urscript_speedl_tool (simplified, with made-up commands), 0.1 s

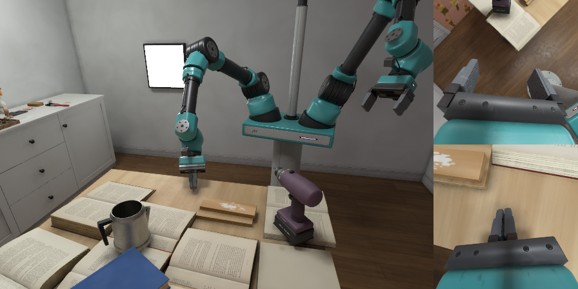R -97 508 789, 5 70 -71, -100 0 -7, 2. L 510 229 776, -57 74 -36, -39 15 91, 94. Camera 572, -1 40 91, 100 2 0

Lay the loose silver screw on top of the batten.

right: speedl(in_tool([0.089, -0.011, -0.064, 0.02, -0.01, -0.03]), a=5)
right: rq_move(254)
left: speedl(in_tool([0.000, 0.000, 0.000, 0.00, 0.00, 0.00]), a=5)
left: rq_move(0)
